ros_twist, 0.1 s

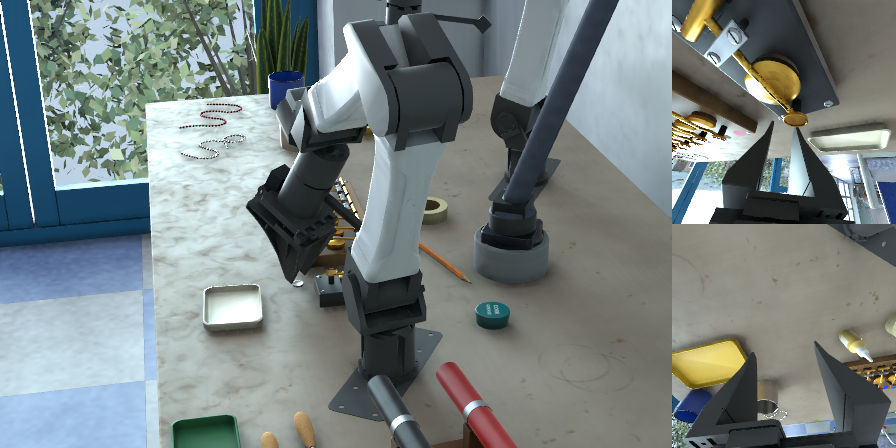R 250 -348 115, 5 5 -100, -56 83 1, 75. L 245 155 22, 48 -11 -87, 21 98 0, 26. Camera -344 1312 705, 38 -82 -43, -91 -41 -3

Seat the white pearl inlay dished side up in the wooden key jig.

right_twist: {linear: {x: 0.000, y: 0.000, z: 0.000}, angular: {x: 0.00, y: 0.00, z: 0.00}}
right_gripper: {position: 0.075}
left_twist: {linear: {x: 0.001, y: -0.001, z: -0.021}, angular: {x: 0.02, y: 0.02, z: 0.01}}
left_gripper: {position: 0.026}
